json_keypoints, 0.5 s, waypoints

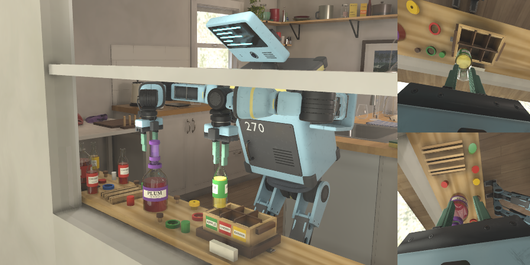R 384 -387 232, 0 0 -100, -100 1 0, 44. L 445 65 265, 0 0 -100, 1 100 0, 25. Base. Camera 1442 955 599, -70 -69 -18, -71 71 0
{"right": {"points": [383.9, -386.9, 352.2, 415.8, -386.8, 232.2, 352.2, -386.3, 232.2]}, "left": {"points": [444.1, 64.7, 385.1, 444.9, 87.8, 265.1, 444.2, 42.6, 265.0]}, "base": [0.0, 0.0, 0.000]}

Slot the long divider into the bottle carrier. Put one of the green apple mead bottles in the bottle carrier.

{"right": {"points": [383.6, -499.2, 352.2, 414.5, -498.1, 232.0, 350.9, -497.9, 232.5]}, "left": {"points": [441.9, 63.2, 345.5, 442.5, 79.5, 225.5, 442.1, 47.7, 225.4]}, "base": [0.2, 0.3, 0.000]}
